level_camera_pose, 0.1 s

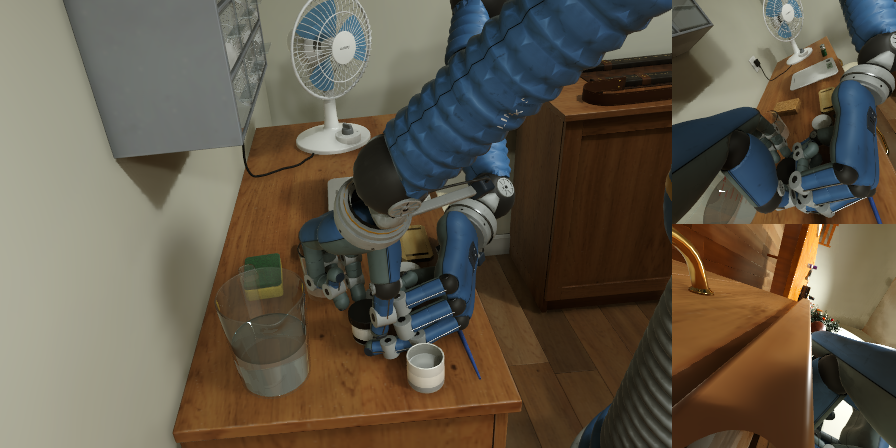R 1 563 654, -94 27 -21, 22 0 -98, 34, tips 26 33 198, 27 116 200, 10 70 119, -19 65 106. L -10 522 652, 0 100 0, 47 0 -88, 59, tips 26 -32 198, 41 -117 200, 11 -117 199, -18 -64 106. Camera 578, -5 50 87, 100 10 0
R500641414406527479522500402034t500500500i500500500m500500500r500500500 L497630413500600500547500412059t500500500i500500500m500500500r500500500

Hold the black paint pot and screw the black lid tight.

R501641414406527479522500402035t501499500i499500500m500500501r500500501 L498630413500600500547500412059
